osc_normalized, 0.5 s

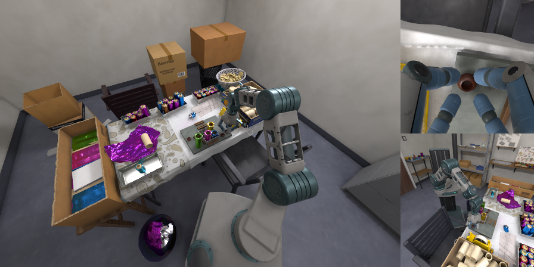R 590 187 53, -1 0 -100, -22 97 0, 32, tips 0 -26 158, 25 0 158, 0 25 157, -25 0 157. Base. Head 19 54. Camera 9 186 766, 56 19 -81, 32 -95 0

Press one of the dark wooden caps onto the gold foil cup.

[-0.067, -0.074, -0.073, 0.002, -0.007, -0.226, 0.60, 0.000, 0.000, 0.000, 0.000, 0.000, 0.000, 0.000, 0.000, 0.000, 0.000, 0.000, 0.000, 0.000, 0.000, 0.000, 0.000, 0.000]
